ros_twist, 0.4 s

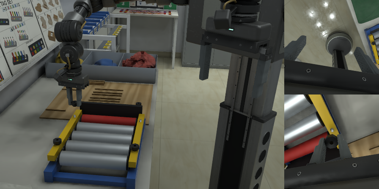R 483 -431 149, 0 0 -100, 49 -87 0, 27. L 565 288 472, 0 0 -100, 0 -100 0, 110. Base. Camera 1097 597 691, -64 -66 -39, -73 68 3

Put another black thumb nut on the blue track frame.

right_twist: {linear: {x: 0.005, y: -0.002, z: -0.001}, angular: {x: -0.01, y: 0.00, z: 0.02}}
right_gripper: {position: 0.000}
left_twist: {linear: {x: 0.000, y: 0.000, z: 0.000}, angular: {x: 0.00, y: 0.00, z: 0.00}}
left_gripper: {position: 0.110}
cmd_vel: {linear: {x: 0.000, y: 0.000}, angular: {z: 0.000}}
